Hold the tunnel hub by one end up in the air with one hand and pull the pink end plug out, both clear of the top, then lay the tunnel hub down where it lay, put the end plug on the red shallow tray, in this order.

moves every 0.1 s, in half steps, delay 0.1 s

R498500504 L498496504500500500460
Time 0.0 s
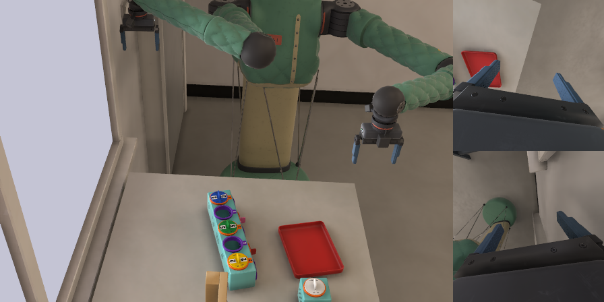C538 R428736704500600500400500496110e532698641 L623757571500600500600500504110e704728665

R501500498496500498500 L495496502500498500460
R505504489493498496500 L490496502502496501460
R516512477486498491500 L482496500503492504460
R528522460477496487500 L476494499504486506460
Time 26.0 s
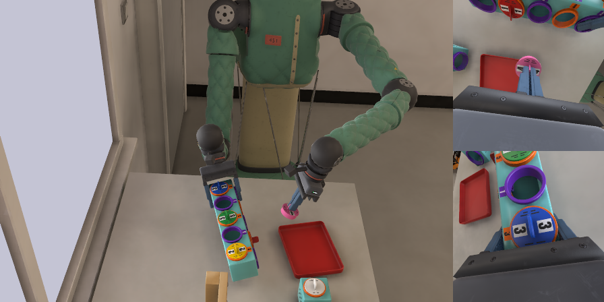C538 R511796559524572435403513479081e497839691 L562779537470595496486500599002e652736642

R491520500493498514500 L552554470505498467500
R495520502495500511500 L546548474503500470500
R497520501496500509500 L542542478503500475500
R501520503 L531528486501500480500
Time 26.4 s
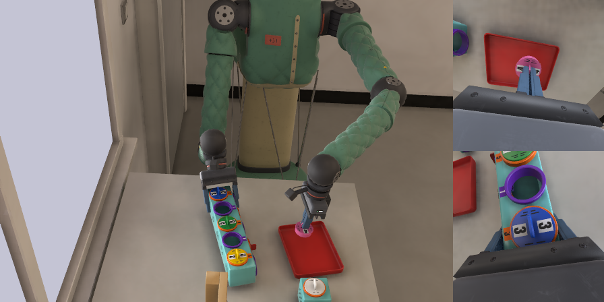C538 R509802559516573434403501477081e494840694 L572790530492600499485500599002e641734640

R501516503 L519516494502500487500
L512506499
R502498501
hold
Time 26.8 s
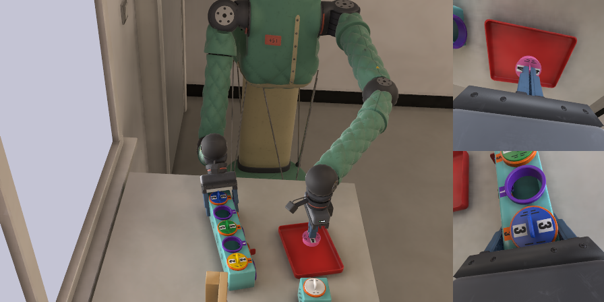C538 R508805559516573433403500477081e493841695 L575794528500600501485500599002e638735640

hold
R502498501500500500529
hold
L501496503
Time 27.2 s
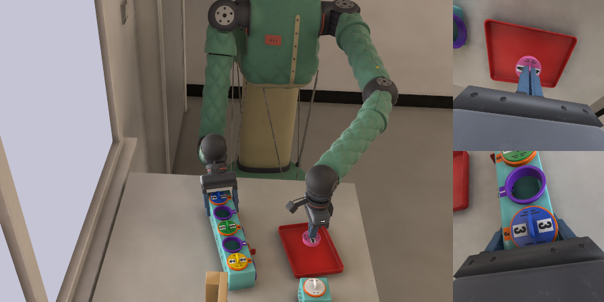C538 R508805559516573433403500477089e493841695 L575794528500600500485500599002e638735640

hold
hold
R500488509 L502504505
R498478519 L503516504
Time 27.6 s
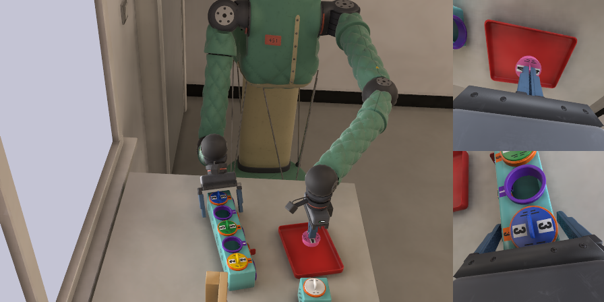C538 R509805559516573433403500477110e493841695 L575794528500600500485500599002e638735640

R494462535e502496496 L503532504
R491446547e499496497 L501538503
R489432559e494494495 L502534505
R485426566e489494490 L502524505
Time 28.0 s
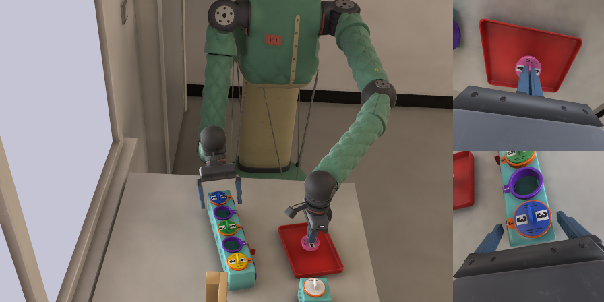C538 R507797566516573433403500477110e493841696 L575801528500600501485499599002e637739640

R486428565e490492488 L503516504
R488436556e493490488 L503512504
R492454539
R497470525 L503502504
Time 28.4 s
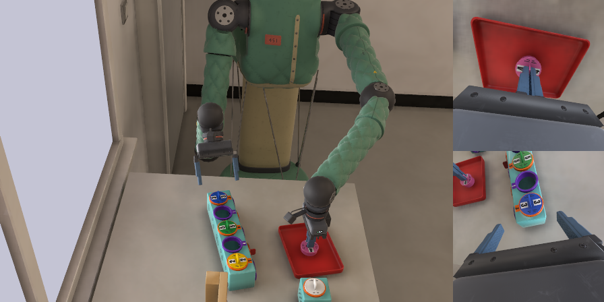C538 R504784578516573433403500477110e491840694 L575805528500600500485500599002e636740640

R499484511
hold
R501496503
L501500503
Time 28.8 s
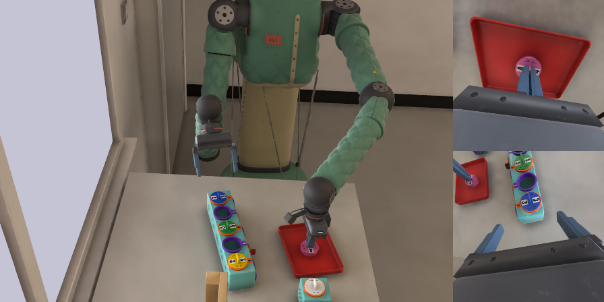C538 R503781580516573433403500477110e490840694 L575805528500600501485499599002e636740640

hold
hold
R504496502
hold
R504496502
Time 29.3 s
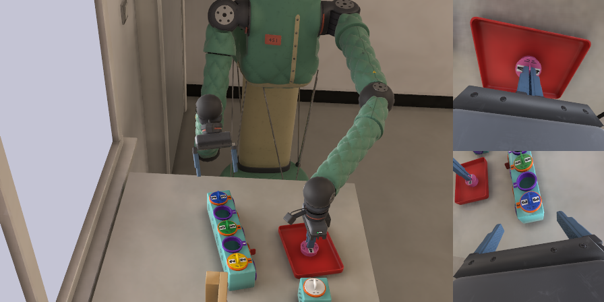C538 R504781580516573433403500477110e491840694 L575805528500600501485499599002e636740640

hold
hold
L503500504497500501523
hold
hold
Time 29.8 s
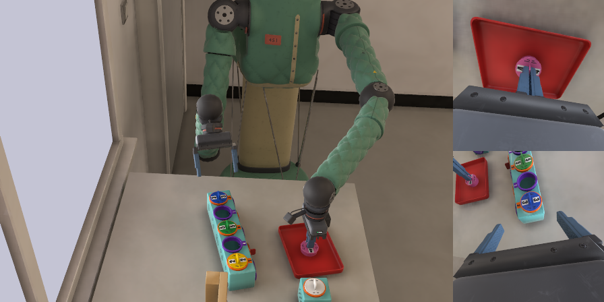C538 R504781580516573433403500477110e491840694 L575805528500600500485500599014e637740640

hold
hold
L502494505
L502488505
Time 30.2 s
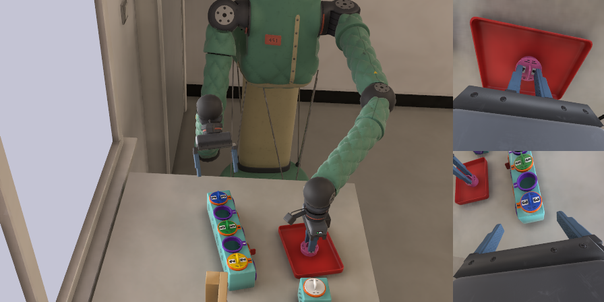C538 R504781580516573433403500477110e491840694 L575805528500600500485500599025e637740640

L501476503
L501452503
L501424503
L503400504
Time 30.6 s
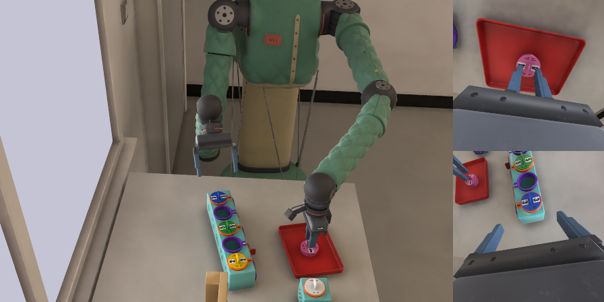C538 R504781580516573434403500477110e491840694 L575797528500600500485500599025e638736640

L502394505
L500412504
L501440503
L501464503
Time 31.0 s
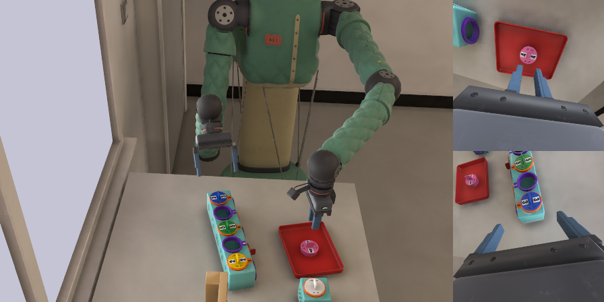C538 R504781580516573433403500477110e491840694 L575779528500600499485501599025e638727640

hold
hold
hold
hold
hold
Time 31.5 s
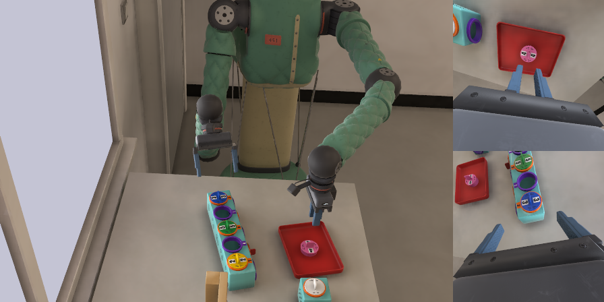C538 R504781580516573433403500477110e491840694 L575778528500600500485500599025e638726640

L505496504
hold
hold
hold
hold
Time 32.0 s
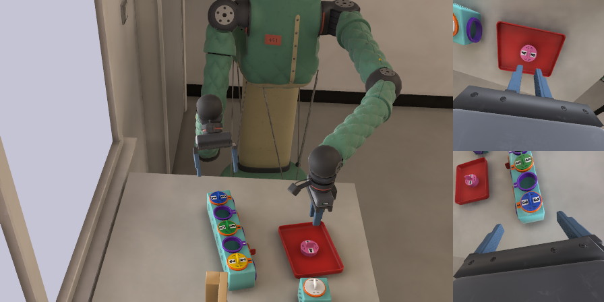C538 R504781580516573433403500477110e491840694 L575778528500600500485500599025e639726640

hold
hold
hold
hold
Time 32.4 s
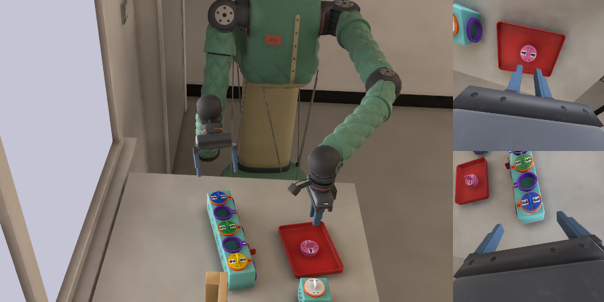C538 R504781580516573433403500477110e491840694 L575778528500600500485500599025e639726640

hold
hold
hold
hold
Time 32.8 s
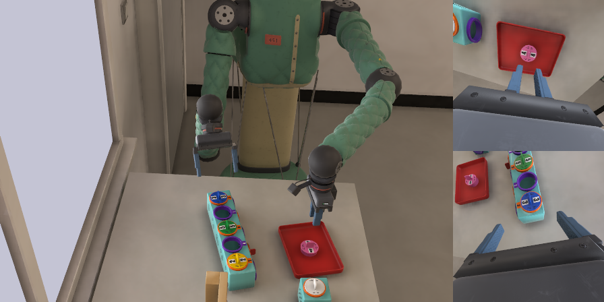C538 R504781580516573433403500477110e491840694 L575778528500600500485500599025e639726640

done
